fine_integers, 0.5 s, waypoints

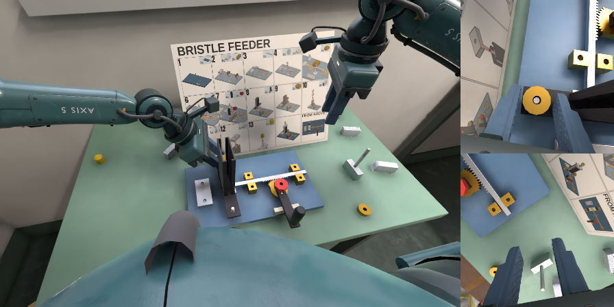R 400 -300 981, 0 0 -100, 94 -34 0, 32. L 422 -58 857, -4 -57 -82, -100 8 -1, 35. Base. Head -12 50. Camera 105 -16 1257, 63 -13 -77, -21 -98 0
39991,-30047,98145,-25742,-17980,42,3229,42179,-5761,85732,17915,-19426,5701,3540,0,0,0,-2105,8715

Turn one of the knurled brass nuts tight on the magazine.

39998,-30054,98148,-25744,-17982,43,3229,42251,-5784,85809,18498,-18869,5854,41,-7,-6,-3,-2104,8711
